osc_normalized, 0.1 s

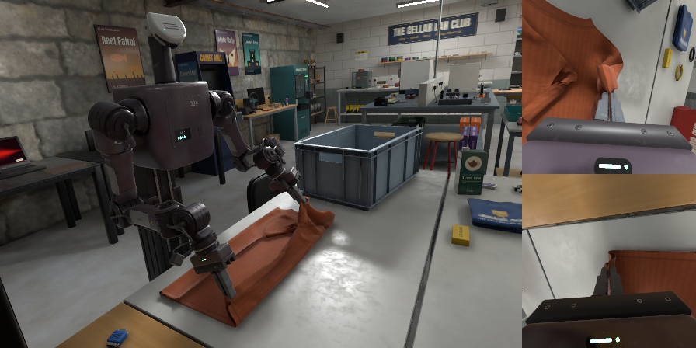R 460 -244 81, 42 1 -91, -90 -3 -42, 4. L 427 224 146, 52 28 -81, 82 9 56, 4. Base. Camera 927 -718 589, -56 78 -30, 82 56 -8

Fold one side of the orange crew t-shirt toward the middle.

[-0.030, -0.002, -0.017, -0.007, -0.060, -0.001, 0.97, -0.065, -0.004, -0.039, -0.004, -0.048, 0.050, 0.98, 0.000, 0.000, 0.000]
